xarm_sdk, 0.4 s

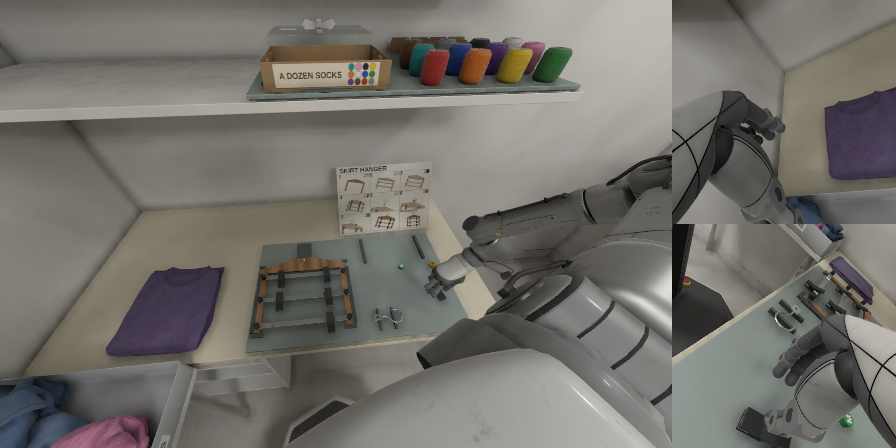R 277 -525 831, 1 1 -100, 23 97 1, 35, tips 14 25 134, 26 76 135, 7 77 136, -11 44 71. L 496 448 1172, 0 0 -100, -100 0 0, 104, tips 9 10 133, 25 -112 135, 6 -113 135, -11 -113 131. Base. Head -29 46. Camera 124 -39 1533, 61 -33 -72, -48 -88 0
right.set_servo_cartesian([277.4, -525.2, 830.7, 179.4, 0.3, 166.8])
right.set_gripper_position(289)
right.move_thumb(14.3, 24.9, 134.3)
right.move_index(26.1, 76.2, 135.5)
right.move_middle(7.2, 76.5, 135.8)
right.move_ring(-10.7, 43.6, 71.1)
left.set_servo_cartesian([495.6, 448.3, 1172.0, 179.9, 0.0, -90.0])
left.set_gripper_position(850)
left.move_thumb(8.8, 9.9, 133.1)
left.move_index(24.9, -112.5, 134.8)
left.move_middle(6.5, -112.6, 135.3)
left.move_ring(-11.4, -113.3, 131.3)
base.move(0.0, 0.0, 0.0)
head.move(-28.6, 45.7)

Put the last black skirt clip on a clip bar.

right.set_servo_cartesian([270.8, -548.4, 819.7, 179.7, 0.1, 168.3])
right.set_gripper_position(290)
right.move_thumb(14.0, 24.3, 134.0)
right.move_middle(7.2, 76.6, 135.8)
right.move_ring(-10.3, 43.2, 70.5)
left.set_servo_cartesian([495.4, 448.5, 1171.8, 179.9, -0.1, -90.0])
base.move(-0.1, 0.0, 0.0)
